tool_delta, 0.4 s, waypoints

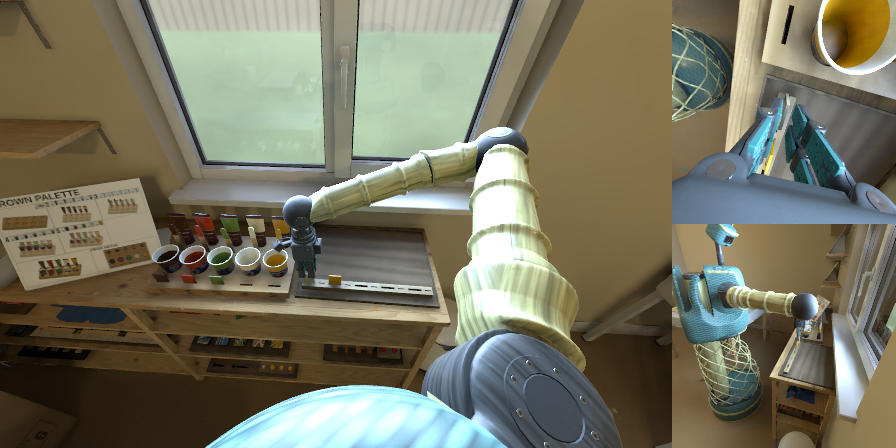R -90 643 500, 0 100 0, 8 0 100, 16. Base. Head -37 42. Camera 736, 0 67 74, 100 0 0

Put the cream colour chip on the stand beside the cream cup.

R501499518499500500500 B500500500
